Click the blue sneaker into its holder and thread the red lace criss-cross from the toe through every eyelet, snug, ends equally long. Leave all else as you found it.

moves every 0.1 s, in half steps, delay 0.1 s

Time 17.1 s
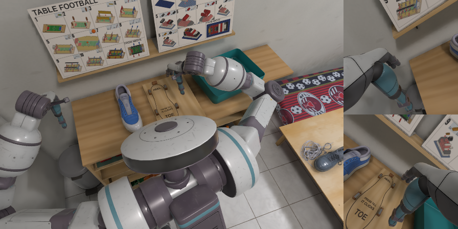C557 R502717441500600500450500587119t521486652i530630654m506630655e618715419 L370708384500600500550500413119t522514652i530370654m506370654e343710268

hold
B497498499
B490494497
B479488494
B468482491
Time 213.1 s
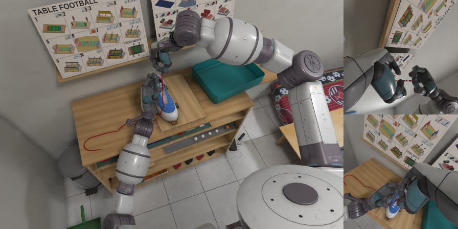C557 R486666412493598479444514582000t525550633i529564635m509556579e614645392 L483678410555418516528500404007t525461633i527422636m509445592e443761272

hold
hold
hold
hold
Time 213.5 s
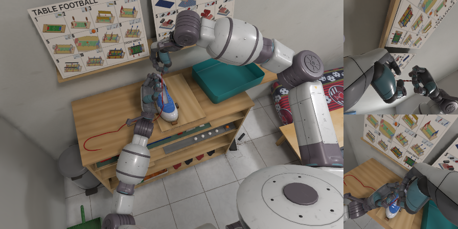C557 R486666412493598479444514582000t525550633i529564635m509556579e614645392 L483678410555418516528500404007t525461633i527422636m509445592e443761272

hold
hold
L508484503
L514470507
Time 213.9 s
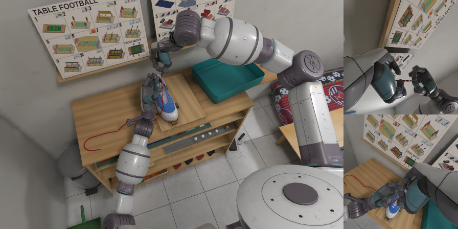C557 R486666412493598479444514582000t525550633i529564635m509556579e614645392 L483678410555418516528500404007t525461633i527422636m509445592e443761272

L518462509
L518464509
L518464509
L518466509
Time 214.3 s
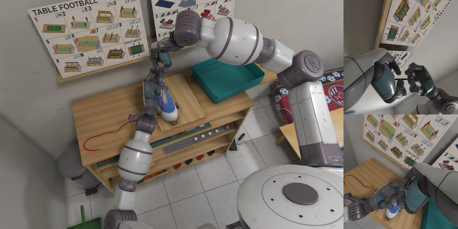C557 R486666412493598479444514582000t525550633i529564635m509556579e614645392 L487670412555418516528500404007t525461633i527422636m509445592e444761277

L511478504
hold
L500500500
Lt500497501i500502500
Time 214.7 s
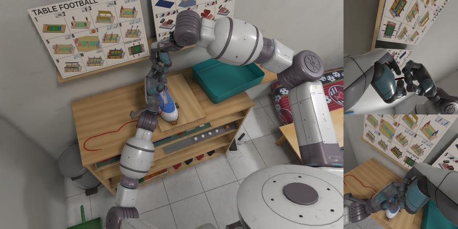C557 R486666412493598479444514582000t525550633i529564635m509556579e614645392 L488666413555418516528500404007t525461633i527422636m509445592e446760280

Lt499494501i500505500
Li500505500
Lt500496500i501505500
Lt500497500i500505500
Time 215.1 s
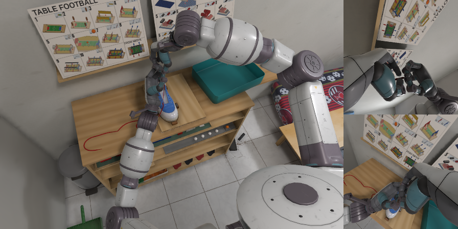C557 R486666412493598479444514582000t525550633i529564635m509556579e614645392 L489666413555418516528500404000t524456634i527427636m509445592e446760280

Lt500497500i500505500
Lt500497500i500505500
Lt500496499i501505499
Lt500495499i501505499
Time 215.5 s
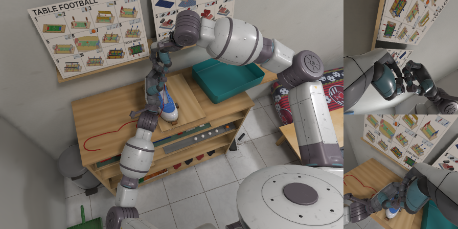C557 R486666412493598479444514582000t525550633i529564635m509556579e614645392 L488666413555418516528500404000t524453634i527433636m509445592e446760280

Li501505499
Lt500495500
Lt500498499i500502499
Lt501495497i501505497m500500498
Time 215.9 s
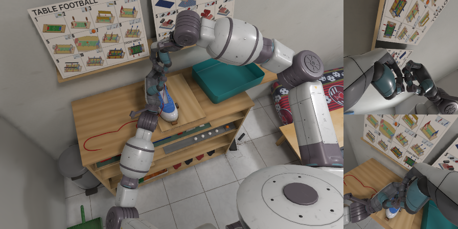C557 R486666412493598479444514582000t525550633i529564635m509556579e614645392 L488666413555418516528500404000t524451635i528435637m509445592e446760280

Lt501493496i501507496m500501496
Lt501493496i501507496
Lt501491495i502509495m500500496
Lt501489494i502510494m500500496
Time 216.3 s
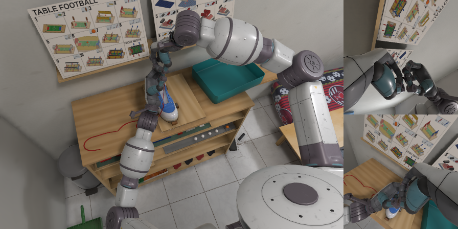C557 R486666412493598479444514582000t525550633i529564635m509556579e614645392 L488666413555418516528500404000t524451634i528435636m509446589e446760280

Lm500500496
Lt501489494m500500496
Lm500500496
Lm500500496
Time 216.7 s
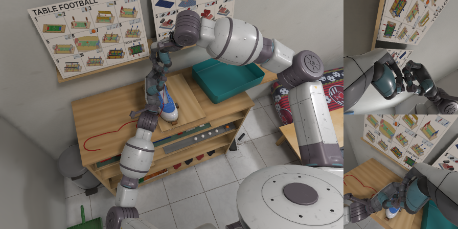C557 R486666412493598479444514582000t525550633i529564635m509556579e614645392 L488666413555418516528500404000t524451634i528436636m509446584e446760280

Lm500500496
Lm500499497
hold
Lm500499499
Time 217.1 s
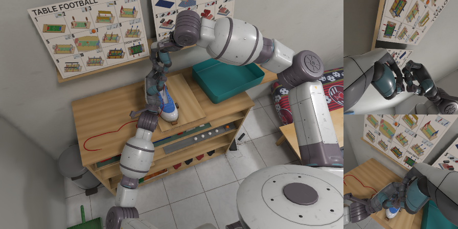C557 R486666412493598479444514582000t525550633i529564635m509556579e614645392 L488666413555418516528500404000t524451634i528435636m509445579e446760280

hold
hold
hold
hold
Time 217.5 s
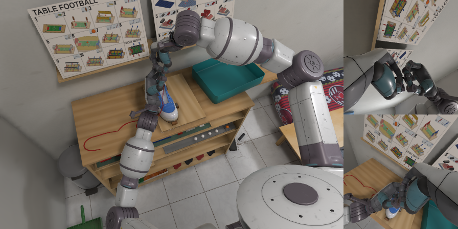C557 R486666412493598479444514582000t525550633i529564635m509556579e614645392 L488666413555418516528500404000t524451634i528435636m509444579e446760280

hold
hold
hold
hold
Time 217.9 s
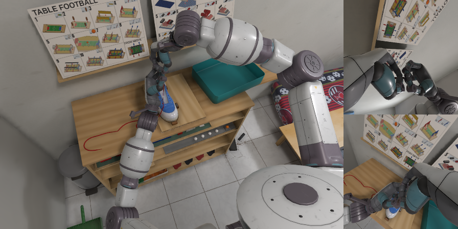C557 R486666412493598479444514582000t525550633i529564635m509556579e614645392 L488666413555418516528500404000t524451634i528435636m509444579e446760280

Lt501491494i502508494m500500501
Lt501498497i501501497m500501505
Lt500507499i499491499m500500507
Lt500510500i498488500m500502510
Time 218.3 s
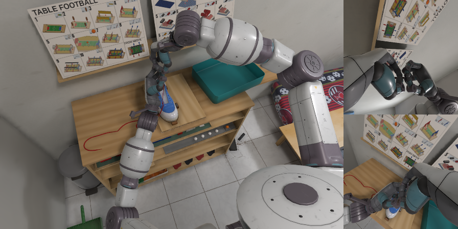C557 R486666412493598479444514582000t525550633i529564635m509556579e614645392 L488666413555418516528500404000t525451633i528434635m509445582e446760280

Lt500511501i498488501m500501509
Lt500506501i499494501m500500507
Lt500502500
hold
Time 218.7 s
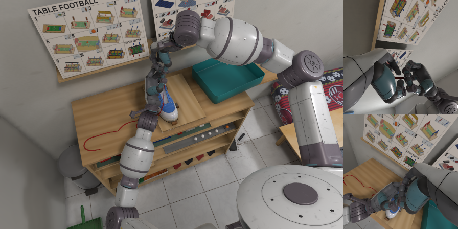C557 R486666412493598479444514582000t525550633i529564635m509556579e614645392 L488666413555418516528500404007t524461633i526422635m509446592e446760280

hold
hold
hold
hold
hold
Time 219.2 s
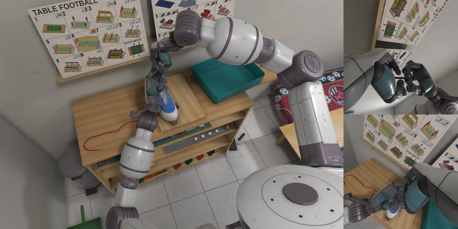C557 R486666412493598479444514582000t525550633i529564635m509556579e614645392 L488666413555418516528500404007t524461633i526422636m509445593e446760280

hold
L496506499502500501500
L491518497506500502500
L484530496509500503500
L482534496511500504500
L480534495511500504500
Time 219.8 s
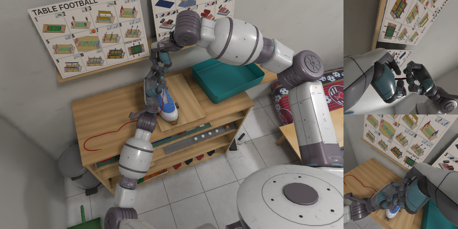C557 R486666412493598479444514582000t525550633i529564635m509556579e614645392 L487670412556418513528504404007t524461633i526422636m509445593e444760278

L482534496511500504500
L485526495510500501500
L492514497
hold
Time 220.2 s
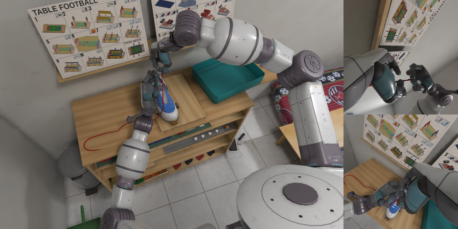C557 R486666412493598479444514582000t525550633i529564635m509556579e614645392 L483676411558419507528512405007t524461633i526422636m509445593e442758277

hold
hold
hold
hold
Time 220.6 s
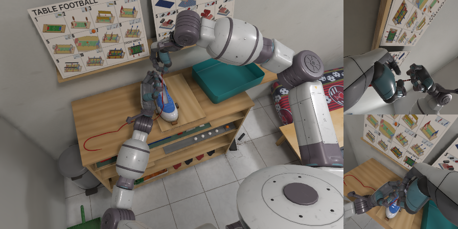C557 R486666412493598479444514582000t525550633i529564635m509556579e614645392 L483677411558419506528513405007t524461633i526422636m509445593e442758277

hold
hold
hold
hold
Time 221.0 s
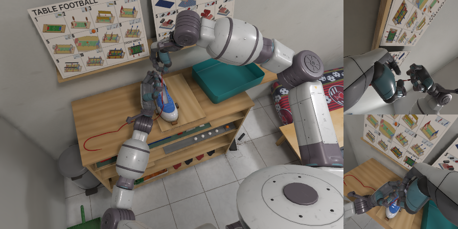C557 R486666412493598479444514582000t525550633i529564635m509556579e614645392 L483677411558419506528513405007t524461633i526422636m509445593e442758277

hold
hold
hold
hold
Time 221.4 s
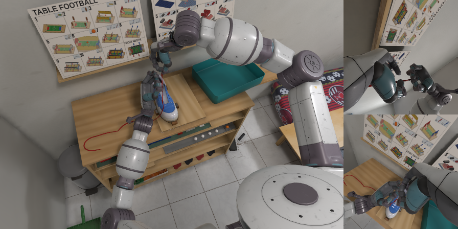C557 R486666412493598479444514582000t525550633i529564635m509556579e614645392 L483677411558419506528513405007t524461633i526422636m509445593e442758277

hold
hold
hold
hold
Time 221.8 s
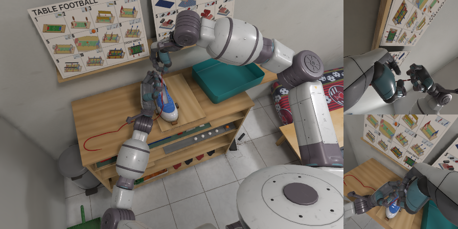C557 R486666412493598479444514582000t525550633i529564635m509556579e614645392 L483677411558419506528513405007t524461633i526422636m509445593e442758277

hold
hold
hold
hold
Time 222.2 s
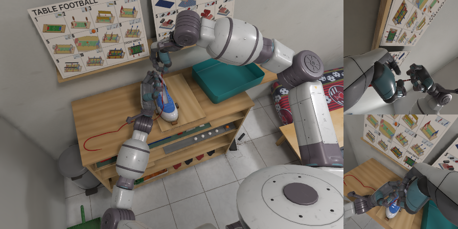C557 R486666412493598479444514582000t525550633i529564635m509556579e614645392 L483677411558419506528513405007t524461633i526422636m509445593e442758277

hold
hold
hold
hold
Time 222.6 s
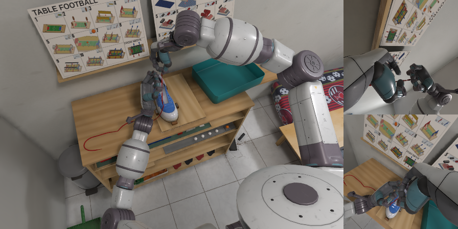C557 R486666412493598479444514582000t525550633i529564635m509556579e614645392 L483677411558419506528513405007t524461633i526422636m509445593e442758277

hold
L511486504
L522472510
L527464514
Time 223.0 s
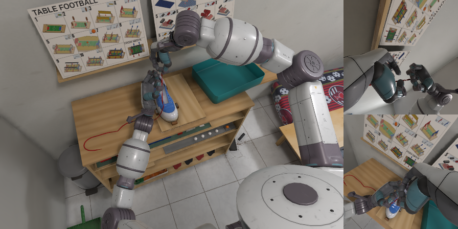C557 R486666412493598479444514582000t525550633i529564635m509556579e614645392 L484675411558419506528513405007t524461633i526422636m509445593e442758278

L525468513
L514480507
L506494502
R498500499
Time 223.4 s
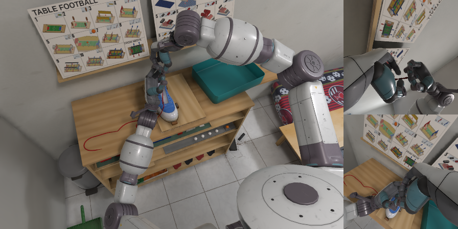C557 R486666412493598479444514582000t525550633i529564635m509556579e614645392 L489669413558419506528513405007t524461633i526422636m509445593e445758282

Lt500497500i500502500
Lt500494500i501505500
Li501505500
Li501505500
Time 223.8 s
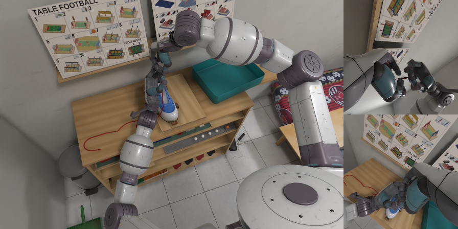C557 R486666412493598479444514582000t525550633i529564635m509556579e614645392 L489670413558419506528513405002t524458633i527425636m509445593e445758282

Lt499498500i500505500
Lt500498500i500505500
Lt500497500i500505500
Lt500496500i501505499
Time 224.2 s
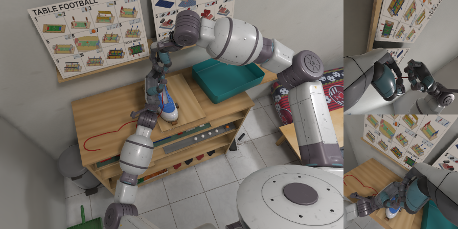C557 R486666412493598479444514582000t525550633i529564635m509556579e614645392 L489670413558419506528513405000t524455633i527431636m509445593e445758282

Lt500496500i501505499
Lt500496500i501505499
Lt500495500i501505499
Lt500499499i500502499
Lt500496497i500504497m500500498
Lt501494496i501506496m500501496
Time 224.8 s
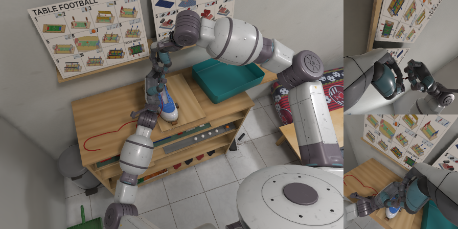C557 R486666412493598479444514582000t525550633i529564635m509556579e614645392 L489670413558419506528513405000t524452634i528435636m509445593e445758282

Lt501493497i502507496
Lt501491496i502508495m500500496
Lt501490495i502510494m500500496
Lm500500496
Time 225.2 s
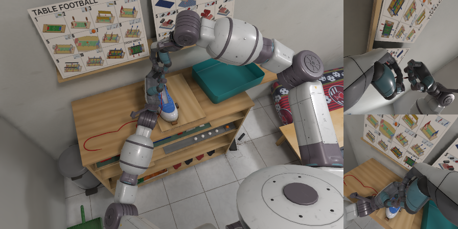C557 R486666412493598479444514582000t525550633i529564635m509556579e614645392 L489670413558419506528513405000t525450633i529435635m509446588e445758282

Lm500500496
Lm500500496
Lm500500496
Lm500500496
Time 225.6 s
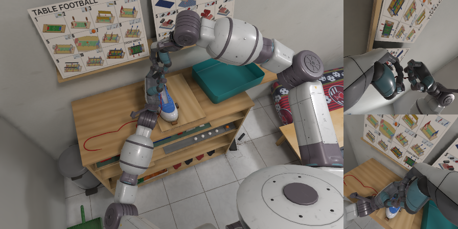C557 R486666412493598479444514582000t525550633i529564635m509556579e614645392 L489670413558419506528513405000t525450633i532436635m509446583e445758282

Lm500499497
hold
Lm500499499
hold
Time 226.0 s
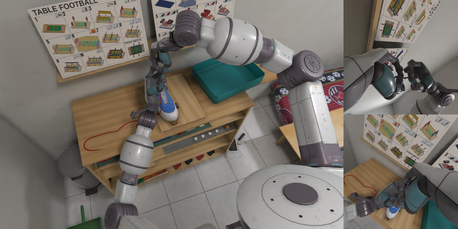C557 R486666412493598479444514582000t525550633i529564635m509556579e614645392 L489670413558419506528513405000t525450633i532436635m509445579e445758282

hold
hold
hold
hold
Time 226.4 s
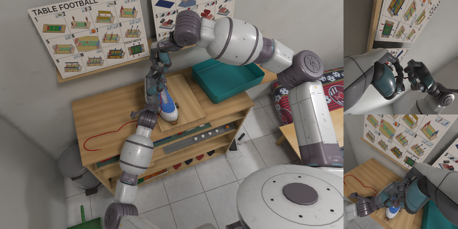C557 R486666412493598479444514582000t525550633i529564635m509556579e614645392 L489670413558419506528513405000t525450633i532436635m509445579e445758282

hold
Rt500505497i500494496m500499503
Rt500498498i499503498m500500507
Rt500493500i499510500m500497510
Rt500492500i498511500m500500508
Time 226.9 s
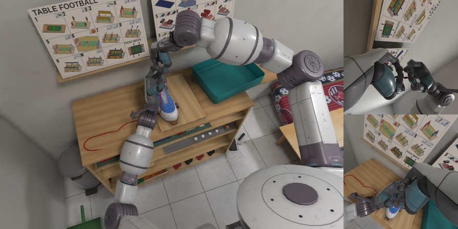C557 R486666412493598479444514582000t524549632i529566635m509556583e614645392 L489670413558419506528513405000t525450633i532436635m509445579e445758282

Rt500492502i498509501m500500507
Rt500496500i499503500m500500505
Rt500499500
Rt500501500i500499500
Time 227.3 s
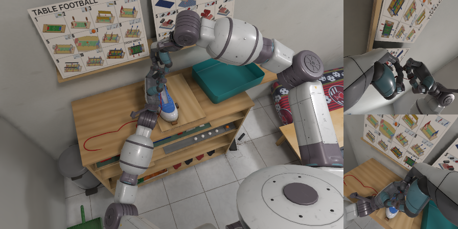C557 R486666412493598479444514582004t524541633i527576635m509554592e614645392 L489670413558419506528513405000t525450633i532436635m509445579e445758282

hold
L498500499
L489506496
R500498500 L479514493
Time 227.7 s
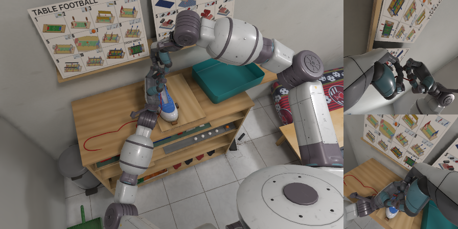C557 R486666412493598479444514582003t524541633i527575635m509554593e614645392 L488670413558419506528513405000t525450633i532436635m509445579e445758282

R502480505 L472518488
R507460511 L472516488
R529448521 L482510491
R549448528 L494504498
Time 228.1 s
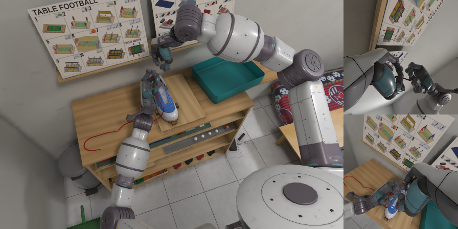C557 R487661414493598479444514582003t524542633i527575635m509554593e614643392 L483673411558419506528512405000t525450633i532436635m509445579e442757278

R544466524
hold
hold
hold
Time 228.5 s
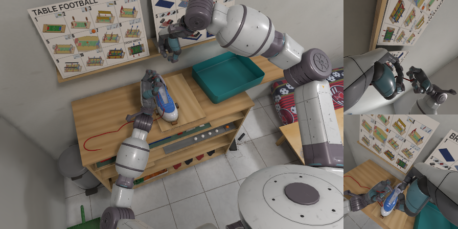C557 R494655417493597479444514582003t524542633i527575635m509554593e618641391 L483673411558419506528513405000t525450633i532436635m509445579e441757278

R498500499
R502498501
R504498501
R504498501 L502500501
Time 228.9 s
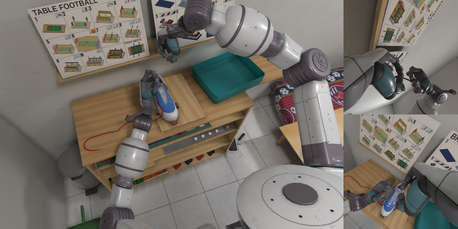C557 R493655417493598479444514582003t524542633i527575635m509554593e618641391 L483673411558419506528513405000t525450633i532436635m509445579e441757278

R502498501 L502500501
hold
hold
hold
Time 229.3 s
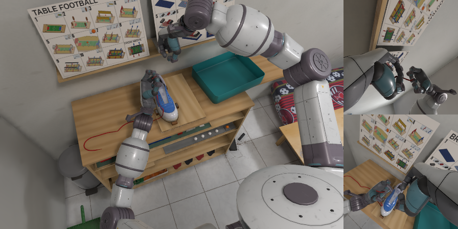C557 R494655417493598479444514582003t524542633i527575635m509554593e618641391 L483673411558419506528513405000t525450633i532436635m509445579e442757278

hold
hold
hold
hold
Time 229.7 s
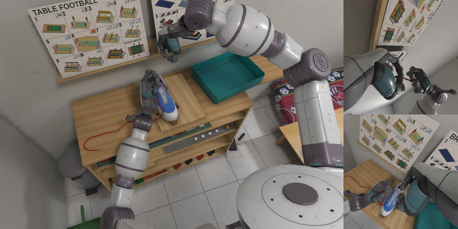C557 R494655417493598479444514582003t524542633i527575635m509554593e618641391 L483673411558419506528513405000t525450633i532436635m509445579e442757278

hold
hold
hold
hold
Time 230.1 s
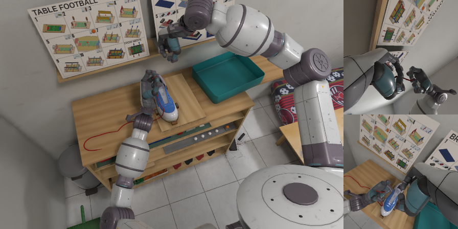C557 R494655417493598479444514582003t524542633i527575635m509554593e618641391 L483673411558419506528513405000t525450633i532436635m509445579e442757278

hold
hold
hold
hold
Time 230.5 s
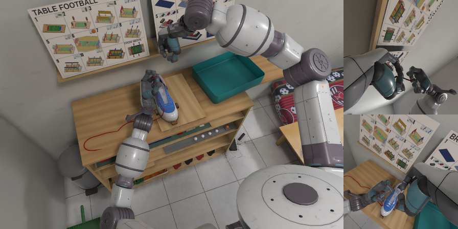C557 R494655417493598479444514582003t524542633i527575635m509554593e618641391 L483673411558419506528513405000t525450633i532436635m509445579e442757278

hold
hold
hold
L501498503499498502500
